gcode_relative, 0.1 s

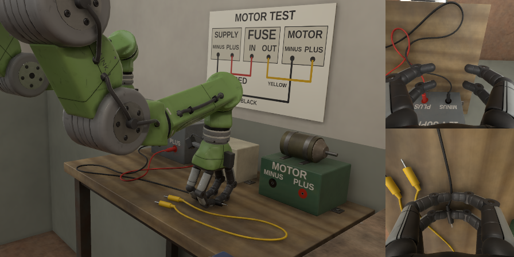R 423 -107 -3, 0 7 -100, 100 3 0, 0, tips 18 -3 131, 18 10 132, -18 9 128, -18 -12 129. L 421 264 84, 0 0 -100, 0 100 0, 50, tips 18 33 132, 18 -33 132, -18 -33 132, -18 33 132. Base. Camera -144 -673 336, 65 73 -21, 75 -66 4

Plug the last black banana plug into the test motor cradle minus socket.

T1 G91 G1 X0.6 Y-0.9 Z5.7 A0.0 B0.0 C0.3 S0.0
